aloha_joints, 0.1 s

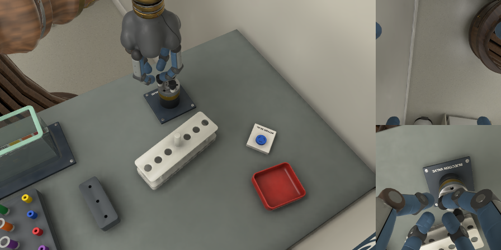R joints 41 111 -102 117 105 -70 96, 593 -126 133, -1 0 -100, 91 -42 -1, 23, tips 0 -22 179, 21 0 178, 0 21 178, -21 0 179. L joints -103 -66 103 136 82 -115 144, 467 357 110, 0 0 -100, 0 -100 0, 195, tips 0 110 179, 110 0 179, 0 -110 179, -110 0 179. Torso joints 264. Base. Camera 688 -595 688, -1 50 -86, 100 6 2
[-1.789, -1.158, 1.800, 2.375, 1.427, -2.014, 2.512, 1.00, 0.000, 0.110, 0.179, 0.110, 0.000, 0.179, 0.000, -0.110, 0.179, -0.110, 0.000, 0.179, 0.715, 1.939, -1.777, 2.035, 1.826, -1.230, 1.671, 0.12, 0.000, -0.022, 0.179, 0.021, 0.000, 0.178, 0.000, 0.021, 0.178, -0.021, 0.000, 0.179, 0.264, 0.000, 0.000, 0.000]

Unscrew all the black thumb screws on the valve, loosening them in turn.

[-1.790, -1.159, 1.803, 2.375, 1.429, -2.015, 2.512, 1.00, 0.000, 0.110, 0.179, 0.110, 0.000, 0.179, 0.000, -0.110, 0.179, -0.110, 0.000, 0.179, 0.700, 1.981, -1.809, 2.029, 1.850, -1.188, 2.087, 0.12, 0.000, -0.022, 0.178, 0.021, 0.000, 0.179, 0.000, 0.021, 0.178, -0.022, 0.000, 0.179, 0.263, 0.000, 0.000, 0.000]
